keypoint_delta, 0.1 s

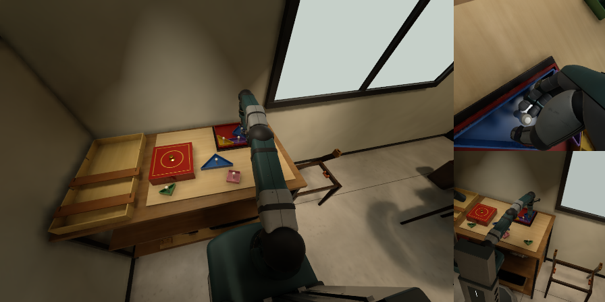R 100 658 776, -28 85 44, 38 52 -76, 24, tips 15 28 125, 24 66 126, 6 66 125. Base. Camera 731, 0 75 66, 100 0 0

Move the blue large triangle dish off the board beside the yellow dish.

R500499499498498504502503497t500500500i500500500m500500500
